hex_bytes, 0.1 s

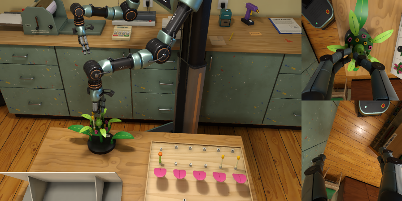R -417 868 1624, 0 100 0, 44 0 -90, 126, tips 0 -75 146, 12 74 147, -12 74 147. L -243 905 1057, 0 100 4, -21 4 -98, 2, tips 0 10 145, 12 -9 147, -12 -8 147. Base. Camera 1111, 0 62 78, 100 0 0

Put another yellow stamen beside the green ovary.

800800800800800800000800800800800800800800800800800800800800800800DF78008418008007CB8008007CB800800800800
